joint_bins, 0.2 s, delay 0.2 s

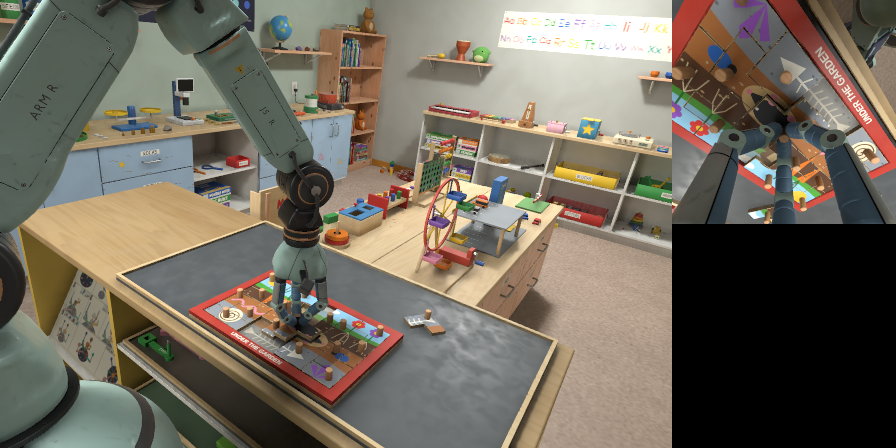R joints 105 31 119 16 33 -135, -135 -419 51, 0 -1 -100, 96 30 0, 6, tips 0 -11 146, 10 5 146, -10 6 146. Torso joints 258. Base. Camera -556 89 511, 53 -76 -39, -80 -60 8

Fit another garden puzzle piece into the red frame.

128 130 128 129 126 127 0 128 128 128 128 128 128 128 128 128 128 128 128 128
